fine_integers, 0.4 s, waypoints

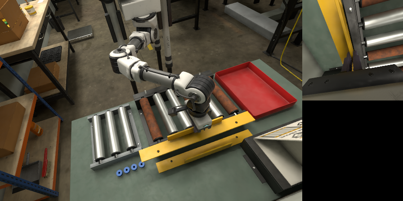R 847 10 187, -1 1 -100, -100 -1 1, 6. Base. Camera 1137 -170 768, -65 8 -76, 28 95 -15
84731,1002,18741,22348,-22042,-195,558,0,0,0

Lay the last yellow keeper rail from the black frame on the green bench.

92869,-6664,15741,22312,-22097,-4,0,2,0,0
